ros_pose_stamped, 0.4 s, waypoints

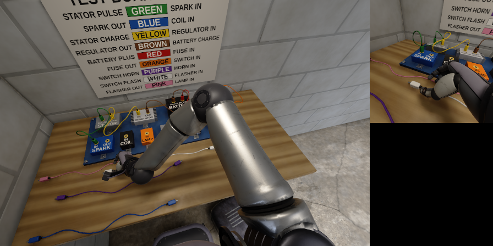R 422 186 43, 3 67 -74, 100 -4 0, 14, tips 12 20 104, 13 58 105, 5 36 62, -8 34 55. Base. Head -14 52. Camera 124 -20 617, 60 -15 -78, -25 -97 0
pose: {position: {x: 0.4220, y: 0.1857, z: 0.0432}, orientation: {x: -0.674, y: -0.645, z: -0.259, w: 0.249}}
gripper: {position: 0.0143}
thumb: {thumb_x: 0.0125, thumb_y: 0.0201, thumb_z: 0.1045}
index: {index_x: 0.0130, index_y: 0.0576, index_z: 0.1049}
middle: {middle_x: 0.0053, middle_y: 0.0363, middle_z: 0.0623}
ring: {ring_x: -0.0084, ring_y: 0.0339, ring_z: 0.0554}
base: {forward: 0.0000, left: 0.0000, turn_left: 0.000}
head: {pan: -0.248, tilt: 0.899}

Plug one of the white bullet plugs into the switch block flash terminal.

pose: {position: {x: 0.4235, y: 0.2162, z: 0.0132}, orientation: {x: -0.659, y: -0.662, z: -0.252, w: 0.255}}
thumb: {thumb_x: 0.0120, thumb_y: 0.0200, thumb_z: 0.1037}
index: {index_x: 0.0127, index_y: 0.0580, index_z: 0.1049}
middle: {middle_x: 0.0052, middle_y: 0.0364, middle_z: 0.0625}
ring: {ring_x: -0.0084, ring_y: 0.0342, ring_z: 0.0540}
base: {forward: 0.0000, left: -0.0002, turn_left: 0.000}
